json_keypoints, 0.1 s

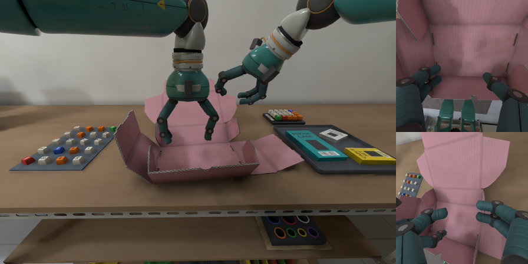R 608 -90 162, 44 46 -77, 32 -88 -34, 47, tips 0 -33 130, 12 31 131, -12 31 131. L 515 24 97, -2 2 -100, 8 -100 -2, 78, tips 0 48 146, 12 -47 147, -12 -47 146. Base. Head 0 28. Camera 199 0 273, 88 0 -47, 0 -100 0
{"right": {"points": [555.5, -145.3, 254.7, 597.6, -60.7, 173.6, 619.2, -119.5, 150.8], "thumb": [0.0, -32.7, 129.7], "index": [11.5, 31.1, 130.5], "middle": [-11.5, 31.2, 130.6]}, "left": {"points": [517.3, 21.4, 216.5, 519.0, -24.7, 95.3, 510.9, 72.9, 97.7], "thumb": [0.0, 48.0, 145.6], "index": [11.5, -47.2, 146.7], "middle": [-11.5, -46.7, 146.4]}, "base": [0.0, 0.0, 0.000], "head": [0.002, 0.489]}

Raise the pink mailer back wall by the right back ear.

{"right": {"points": [555.5, -145.5, 254.4, 597.6, -61.1, 173.2, 619.1, -119.5, 150.6], "thumb": [0.0, -32.6, 129.7], "index": [11.5, 31.4, 130.8], "middle": [-11.5, 31.2, 129.9]}, "left": {"points": [516.3, 20.4, 198.5, 519.5, -25.6, 77.4, 510.5, 71.8, 79.7], "thumb": [0.0, 48.4, 146.1], "index": [11.5, -47.1, 146.8], "middle": [-11.5, -46.9, 147.2]}, "base": [-0.2, 0.1, 0.000]}
